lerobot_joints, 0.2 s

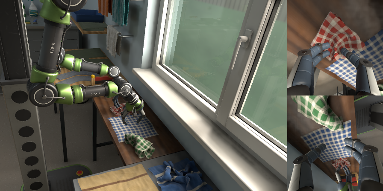R joints -5 -23 113 -6 -49 -155, 386 -184 119, 4 17 -99, -97 25 0, 47, tips 0 -33 146, 12 32 147, -12 31 147. L joints -15 -9 88 30 -49 131, 425 87 41, 0 0 -100, 64 -77 0, 27, tips 0 23 145, 12 -21 147, -12 -21 146. Torso joints 779. Base. Camera -38 -1076 822, 41 77 -48, 90 -42 10
{"right_j1.pos": -4.5, "right_j2.pos": -23.2, "right_j3.pos": 112.6, "right_j4.pos": -6.4, "right_j5.pos": -48.9, "right_j6.pos": -155.1, "right_grip.pos": 37, "right_thumb_x.pos": 0.0, "right_thumb_y.pos": -32.7, "right_thumb_z.pos": 145.5, "right_index_x.pos": 11.5, "right_index_y.pos": 31.6, "right_index_z.pos": 146.5, "right_middle_x.pos": -11.5, "right_middle_y.pos": 31.3, "right_middle_z.pos": 146.6, "left_j1.pos": -14.8, "left_j2.pos": -8.9, "left_j3.pos": 88.3, "left_j4.pos": 29.8, "left_j5.pos": -48.9, "left_j6.pos": 130.5, "left_grip.pos": 21, "left_thumb_x.pos": 0.0, "left_thumb_y.pos": 22.7, "left_thumb_z.pos": 145.4, "left_index_x.pos": 11.5, "left_index_y.pos": -21.0, "left_index_z.pos": 146.6, "left_middle_x.pos": -11.5, "left_middle_y.pos": -21.0, "left_middle_z.pos": 146.4, "t1.pos": 778.8, "forward.pos": 0.0, "left.pos": 0.0, "turn_left.pos": 0.0}

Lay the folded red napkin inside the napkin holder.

{"right_j1.pos": -4.5, "right_j2.pos": -23.2, "right_j3.pos": 112.5, "right_j4.pos": -6.4, "right_j5.pos": -48.9, "right_j6.pos": -155.1, "right_grip.pos": 38, "right_thumb_x.pos": 0.0, "right_thumb_y.pos": -32.5, "right_thumb_z.pos": 145.2, "right_index_x.pos": 11.5, "right_index_y.pos": 31.7, "right_index_z.pos": 146.5, "right_middle_x.pos": -11.5, "right_middle_y.pos": 31.1, "right_middle_z.pos": 146.5, "left_j1.pos": -11.5, "left_j2.pos": -8.6, "left_j3.pos": 91.5, "left_j4.pos": 34.4, "left_j5.pos": -58.9, "left_j6.pos": 119.4, "left_grip.pos": 33, "left_thumb_x.pos": 0.0, "left_thumb_y.pos": 30.1, "left_thumb_z.pos": 145.8, "left_index_x.pos": 11.5, "left_index_y.pos": -29.0, "left_index_z.pos": 146.7, "left_middle_x.pos": -11.5, "left_middle_y.pos": -28.7, "left_middle_z.pos": 146.9, "t1.pos": 778.9, "forward.pos": 0.1, "left.pos": -0.1, "turn_left.pos": 0.0}
